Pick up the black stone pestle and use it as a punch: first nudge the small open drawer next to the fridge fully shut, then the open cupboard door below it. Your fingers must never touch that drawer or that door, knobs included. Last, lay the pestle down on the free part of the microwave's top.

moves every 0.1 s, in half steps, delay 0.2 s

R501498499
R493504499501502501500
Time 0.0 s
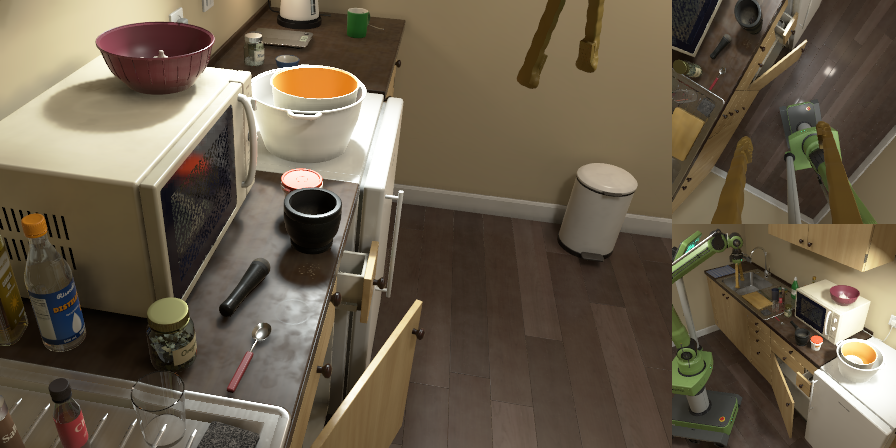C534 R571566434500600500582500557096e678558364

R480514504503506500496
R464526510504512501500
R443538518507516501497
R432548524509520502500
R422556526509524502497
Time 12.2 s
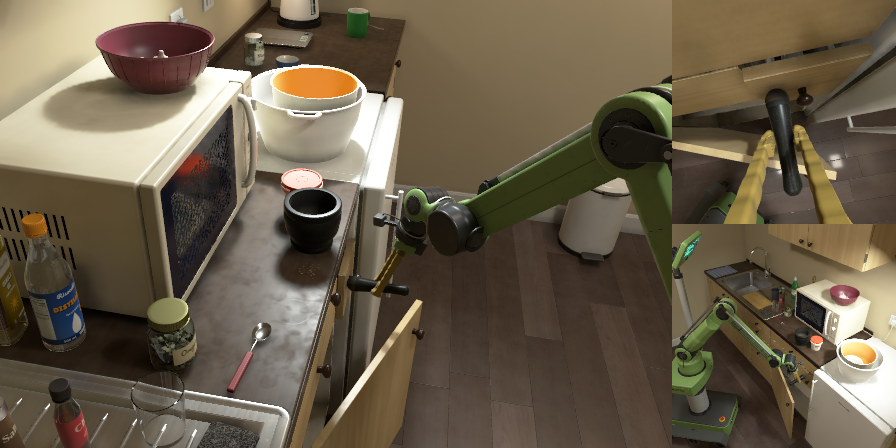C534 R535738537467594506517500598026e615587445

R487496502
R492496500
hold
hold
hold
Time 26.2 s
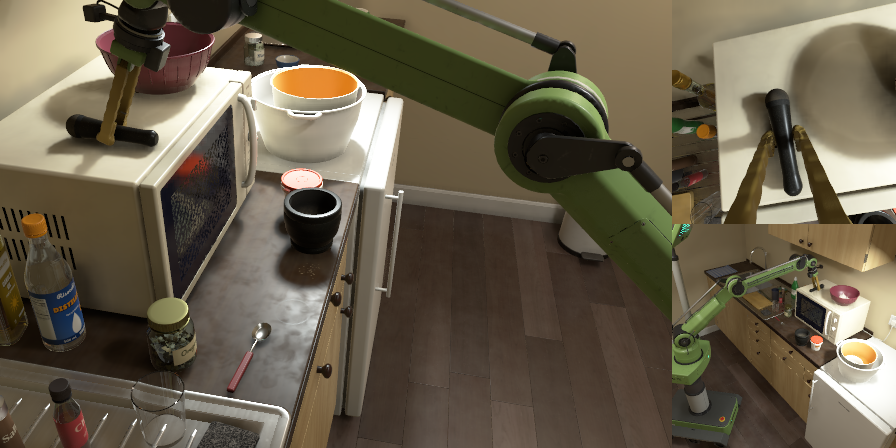C534 R415613477463593507518500598026e570574414

R506498497
hold
hold
R499498499
R499498499500500500530
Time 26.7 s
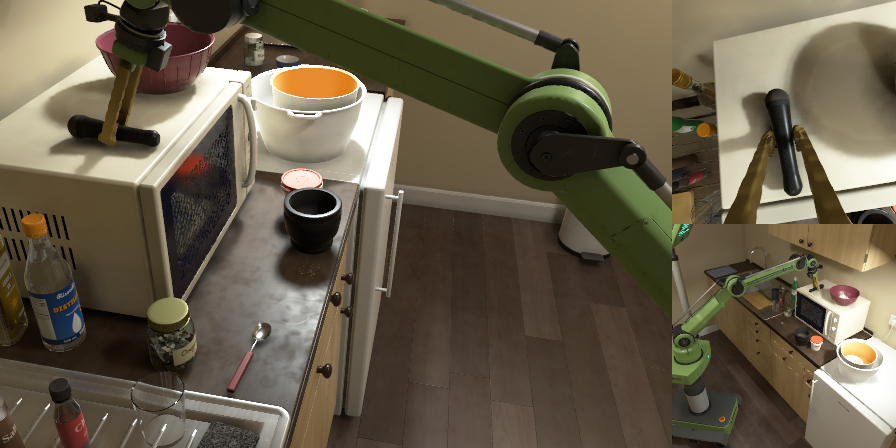C534 R416613476463593507518500598026e570574414

hold
hold
hold
hold
hold
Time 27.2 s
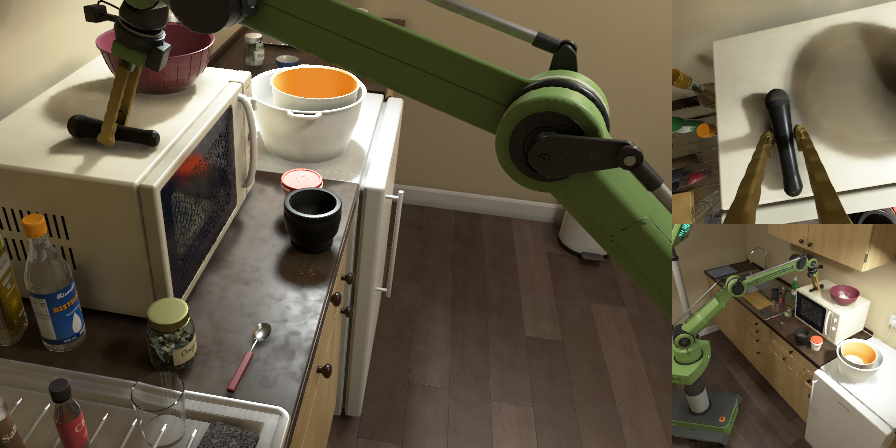C534 R416613476463593506518500598034e570574414

hold
hold
hold
R507492498501500501500
R517482497502500504500
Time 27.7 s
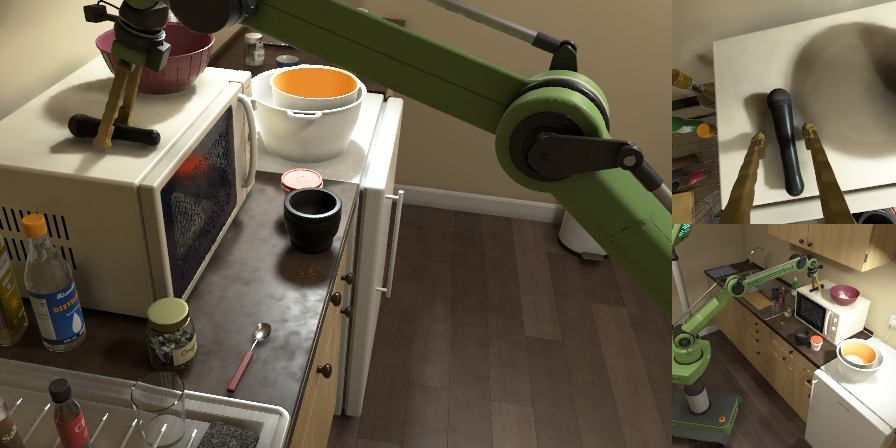C534 R416613476463593507518500598056e570574414

R528470493502500507500
R538464491500500508500
R551460490502500510500
R565458486502500507500
R576458483502500504500
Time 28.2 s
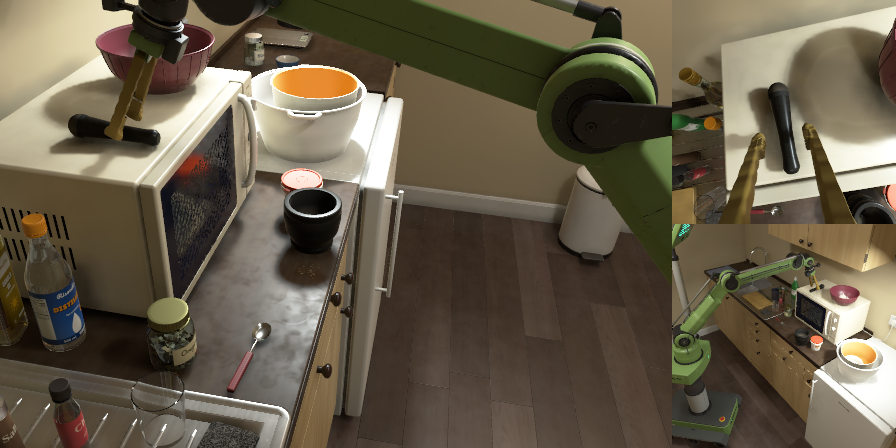C534 R423607475458590507518500598056e579563411

R583460484502500504500
R591460481502500504500
R587464480500500503500
R576470483500500503500
R556478489
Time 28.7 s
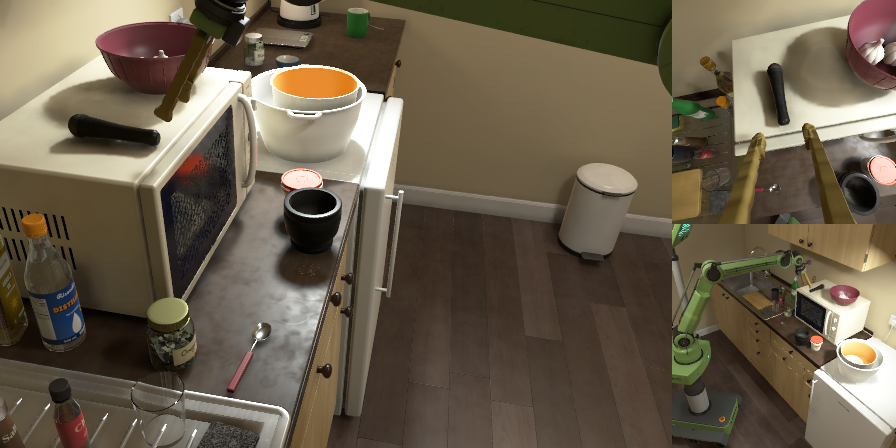C534 R444597472453588509518500598056e603543403

R538482491500500500500
R517490494
R507496495
hold
hold
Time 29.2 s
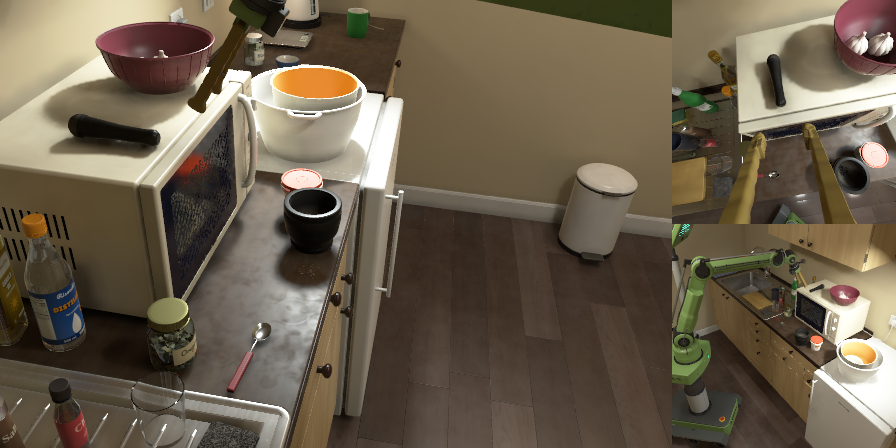C534 R455593470452587509518500598056e616536398

hold
hold
hold
R501496496
hold
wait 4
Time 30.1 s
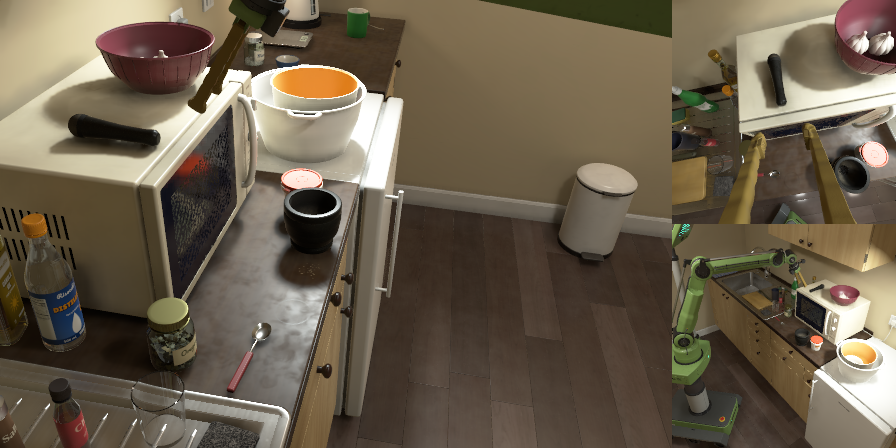C534 R455593469452587509518500598056e616536398

hold
hold
hold
hold
hold
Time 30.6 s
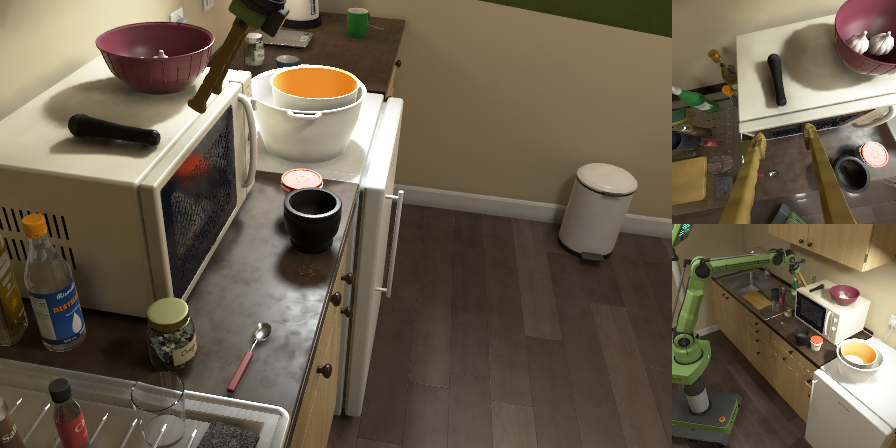C534 R455593469452587509518500598056e616536398

done
